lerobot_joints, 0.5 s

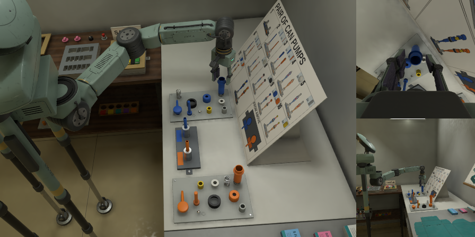R joints -50 98 86 68 -96 -97 -59, 832 165 110, 0 0 -100, 65 -76 0, 49. Torso joints 618. Base. Camera 505 -793 1053, 8 64 -77, 98 -20 -7
{"j1.pos": -49.5, "j2.pos": 98.1, "j3.pos": 86.0, "j4.pos": 67.8, "j5.pos": -96.1, "j6.pos": -97.0, "j7.pos": -59.3, "grip.pos": 41, "t1.pos": 618.2, "forward.pos": 0.0, "left.pos": 0.0, "turn_left.pos": 0.0}

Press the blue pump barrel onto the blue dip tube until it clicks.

{"j1.pos": -49.6, "j2.pos": 98.0, "j3.pos": 85.9, "j4.pos": 67.9, "j5.pos": -96.0, "j6.pos": -96.9, "j7.pos": -59.4, "grip.pos": 9, "t1.pos": 618.2, "forward.pos": 0.0, "left.pos": 0.0, "turn_left.pos": 0.0}
